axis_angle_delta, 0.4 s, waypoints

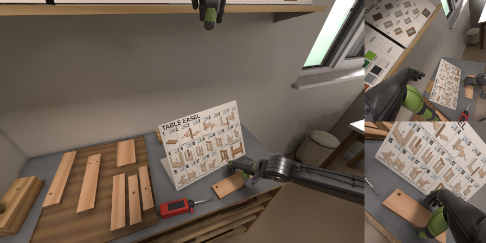R 401 -331 48, 1 -1 -100, 96 27 1, 69, tips 15 5 124, 21 89 125, 4 89 125, -13 90 122, -27 91 108. L 395 -142 622, 0 0 -100, -89 46 0, 96, tips 15 12 123, 21 -106 124, 4 -106 125, -13 -107 122, -28 -104 102. Base. Head -13 38. Camera 106 -22 637, 77 -17 -61, -22 -98 0

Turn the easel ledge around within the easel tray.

right position: 0.0 0.0 0.0; rotation: -0.14 0.27 -0.95 0.5; gripper: 6.9; thumb: 0.0 -0.1 0.0; index: 0.0 0.0 0.0; middle: 0.0 0.0 0.0; ring: 0.0 0.1 0.0; little: 0.0 -0.1 0.0
left position: 0.0 0.0 0.0; rotation: -0.38 0.08 0.92 0.3
base: 0.0 0.0 -6.2
